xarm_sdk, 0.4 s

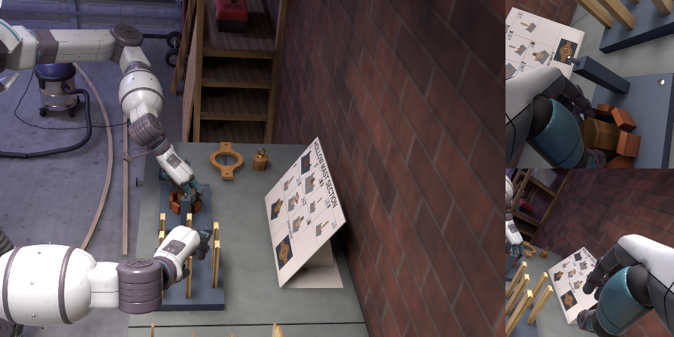R 737 -476 344, 21 46 -87, 38 78 50, 26, tips 21 35 153, 30 81 155, 6 81 154. L 663 96 80, 21 27 -94, -80 60 -1, 49, tips 21 -22 153, 30 -92 155, 5 -91 154. Base. Camera 821 -1391 1273, 3 81 -59, 100 2 8
right.set_servo_cartesian([736.7, -475.7, 343.9, 149.9, -0.6, 154.6])
right.set_gripper_position(186)
right.move_thumb(21.3, 34.7, 153.0)
right.move_index(29.6, 81.4, 154.6)
right.move_middle(6.0, 81.0, 154.0)
left.set_servo_cartesian([662.8, 95.6, 79.6, -179.4, 19.9, -126.6])
left.set_gripper_position(347)
left.move_thumb(21.5, -22.3, 153.2)
left.move_index(30.4, -91.6, 154.7)
left.move_middle(5.4, -91.0, 154.5)
base.move(0.0, 0.0, 0.0)

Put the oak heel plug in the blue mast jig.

right.set_servo_cartesian([736.6, -475.7, 344.0, 149.9, -0.6, 154.6])
right.move_thumb(21.8, 34.9, 152.8)
right.move_index(29.6, 81.6, 154.7)
right.move_middle(6.0, 80.6, 154.2)
left.set_servo_cartesian([662.8, 95.8, 138.7, -179.5, 18.9, -125.1])
left.set_gripper_position(442)
left.move_thumb(21.5, -16.2, 153.2)
left.move_index(30.4, -98.8, 154.7)
left.move_middle(5.4, -98.4, 154.5)
base.move(-0.1, -0.1, 0.0)
